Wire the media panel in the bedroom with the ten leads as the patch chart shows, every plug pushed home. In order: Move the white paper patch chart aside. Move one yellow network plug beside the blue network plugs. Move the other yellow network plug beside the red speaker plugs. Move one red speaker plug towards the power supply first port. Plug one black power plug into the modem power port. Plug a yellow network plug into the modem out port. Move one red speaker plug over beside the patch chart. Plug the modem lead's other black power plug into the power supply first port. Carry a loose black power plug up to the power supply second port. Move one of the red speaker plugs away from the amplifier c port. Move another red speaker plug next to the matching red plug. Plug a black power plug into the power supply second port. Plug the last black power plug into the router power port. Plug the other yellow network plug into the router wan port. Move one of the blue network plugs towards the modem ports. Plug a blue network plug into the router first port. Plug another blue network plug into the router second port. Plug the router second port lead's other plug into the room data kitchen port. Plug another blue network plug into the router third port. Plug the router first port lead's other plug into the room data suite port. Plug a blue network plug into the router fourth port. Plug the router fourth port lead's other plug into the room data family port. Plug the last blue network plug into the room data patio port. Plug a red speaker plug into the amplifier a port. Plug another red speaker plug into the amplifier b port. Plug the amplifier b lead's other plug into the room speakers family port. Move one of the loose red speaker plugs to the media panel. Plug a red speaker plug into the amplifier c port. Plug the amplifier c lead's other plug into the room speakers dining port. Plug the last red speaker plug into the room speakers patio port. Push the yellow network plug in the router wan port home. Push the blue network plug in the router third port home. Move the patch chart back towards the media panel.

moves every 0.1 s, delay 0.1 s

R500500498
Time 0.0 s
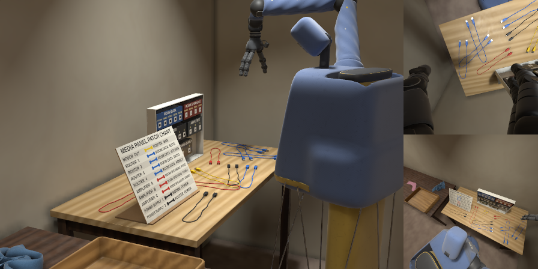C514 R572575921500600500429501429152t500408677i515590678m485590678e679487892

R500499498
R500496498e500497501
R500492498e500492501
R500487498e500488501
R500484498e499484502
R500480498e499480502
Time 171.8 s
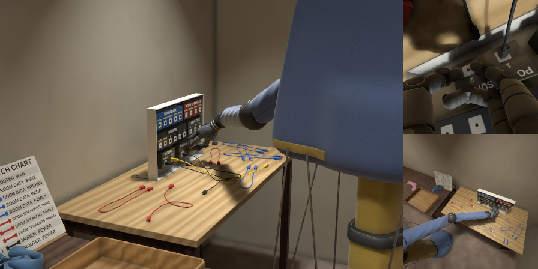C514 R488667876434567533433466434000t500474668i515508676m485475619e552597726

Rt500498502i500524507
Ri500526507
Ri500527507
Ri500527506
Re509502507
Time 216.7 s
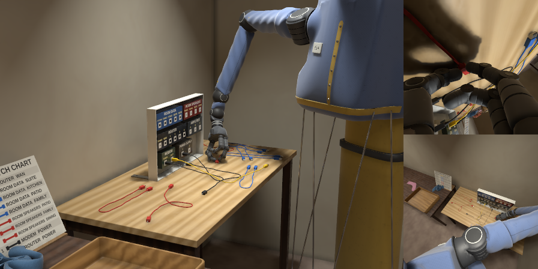C514 R523682873500577436572456447000t500473667i515500670m485475619e568511926

R503473513500507500500
R503477528500514500500e539487509
R503485541500520500500
R504491549500524501500
R504493550500525501500
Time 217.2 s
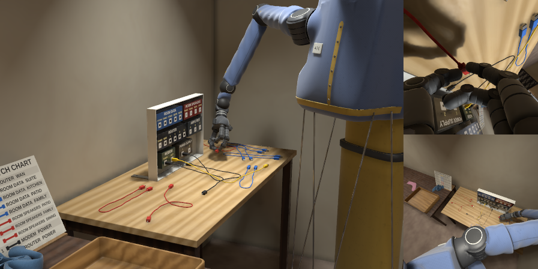C514 R523671887486578438558456431000t500473667i515499670m485475619e585503930

R504494550500525500500e548503506
R503494549500525500500e551508505
R503494547500526501500
R500495546500526501500
R490497542501526500500
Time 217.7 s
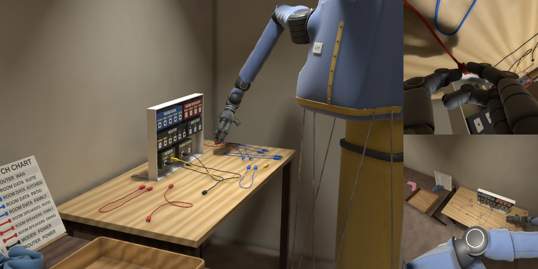C514 R524668913460577450522455413000t500473667i515499670m485475619e611503933

R478500536501525500500
R468503531501525500500
R463504529501526500500
R461503528501526500500e506528500
R461503528501526500500
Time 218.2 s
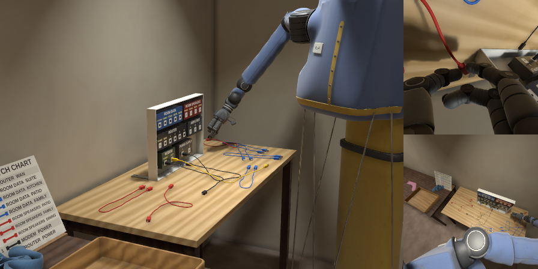C514 R508669934442577475477455414000t500473667i515499670m485475619e625515933

R461503528502526500500
R460503528502526500500
R460505527502526500500
R462509526501525500500e478529499
R471515518501518500500e479528498
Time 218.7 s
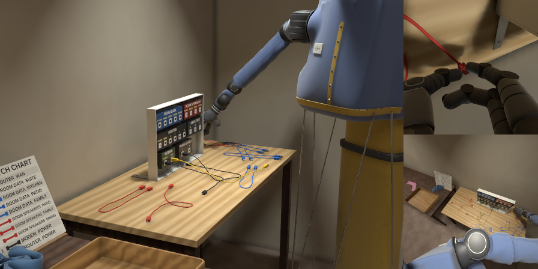C514 R490672949437578501444455430000t500473667i515499670m485475619e622525933

R483521510502511500500e479524498
R493520503502505500500
R498516500
R500511499
R500508499
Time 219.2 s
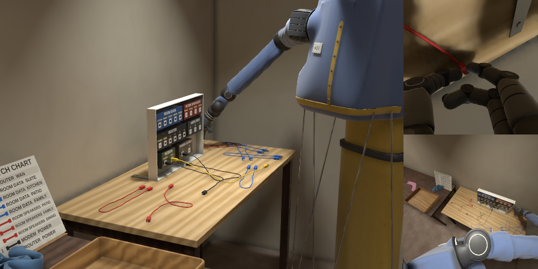C514 R484682953438577511434456439000t500473667i515499670m485475619e614536932

R500505499
hold
hold
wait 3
R499499498
hold
